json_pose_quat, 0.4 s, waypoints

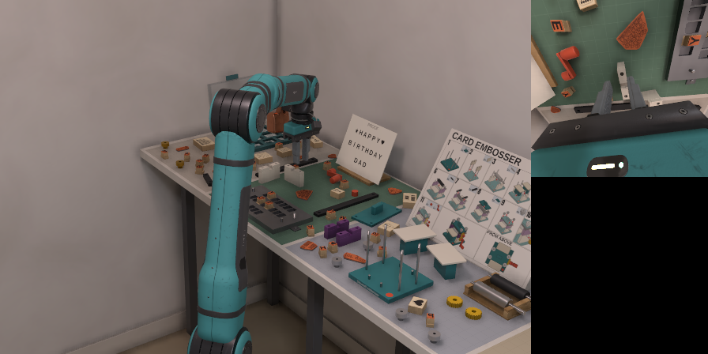R 718 177 892, -1 0 -100, -97 24 1, 27. Camera -1311 -1061 1904, 75 51 -41, 56 -83 0
{"arm": {"position": [0.718, 0.177, 0.892], "rotation": [0.003, 0.616, -0.788, -0.001], "gripper": 0.027}}

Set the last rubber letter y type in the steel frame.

{"arm": {"position": [0.871, 0.169, 0.873], "rotation": [0.003, 0.664, -0.748, 0.001]}}
